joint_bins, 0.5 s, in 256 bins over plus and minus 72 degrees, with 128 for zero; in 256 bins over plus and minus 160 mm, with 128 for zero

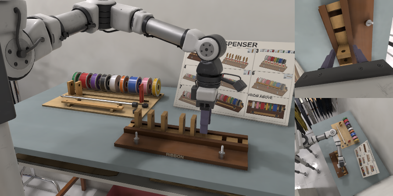R joints -8 103 103 105 81 75 -13, 599 -336 64, 0 1 -100, -99 -14 0, 56. Torso joints 608. Base. Camera -62 -500 383, 83 45 -33, 47 -88 -2

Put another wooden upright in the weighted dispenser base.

110 136 118 137 120 134 137 129 128 128 128 128
